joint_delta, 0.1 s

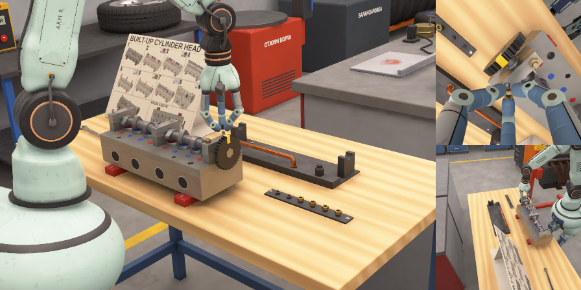R joints 34 5 122 7 46 -131, 301 -206 178, 0 0 -100, -3 100 0, 9, tips 0 -12 146, 11 6 146, -11 6 146. Torso joints 244. Base. Camera -793 -885 655, 78 50 -38, 51 -86 -6

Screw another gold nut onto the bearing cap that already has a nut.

R502507500501493497491t500504499i494496497m505497498
